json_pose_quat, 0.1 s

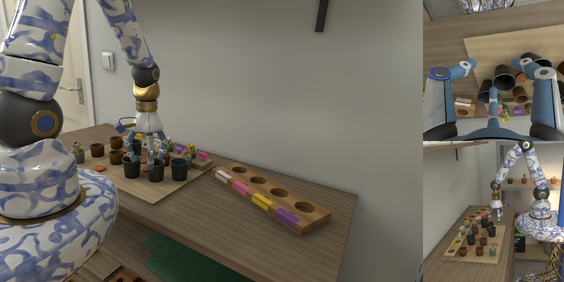R 374 21 105, -1 -1 -100, 61 79 -1, 71, tips 0 -43 147, 38 21 147, -38 21 147. Base. Camera -167 -523 435, 81 49 -33, 53 -84 5
{"arm": {"position": [0.374, 0.021, 0.105], "rotation": [0.001, -0.322, -0.947, 0.004], "gripper": 0.071, "thumb": [0.000, -0.043, 0.147], "index": [0.038, 0.021, 0.147], "middle": [-0.038, 0.021, 0.147]}, "base": [0.000, 0.000, 0.000]}

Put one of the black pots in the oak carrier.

{"arm": {"position": [0.376, 0.021, 0.107], "rotation": [0.001, -0.318, -0.948, 0.004], "thumb": [0.000, -0.044, 0.147]}}
